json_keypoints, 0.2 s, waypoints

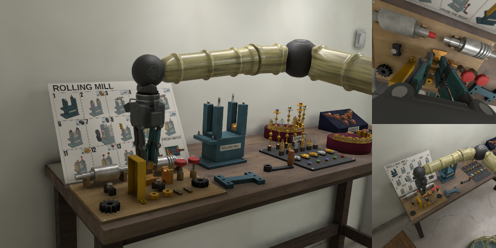R 851 -147 84, 0 0 -100, -55 -84 0, 18. Base. Camera 369 740 400, 38 -90 -22, -92 -39 4
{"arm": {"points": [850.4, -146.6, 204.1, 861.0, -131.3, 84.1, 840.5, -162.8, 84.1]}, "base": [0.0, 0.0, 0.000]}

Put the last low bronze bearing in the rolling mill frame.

{"arm": {"points": [840.0, -187.3, 233.7, 845.4, -179.3, 113.7, 834.5, -196.1, 113.7]}}
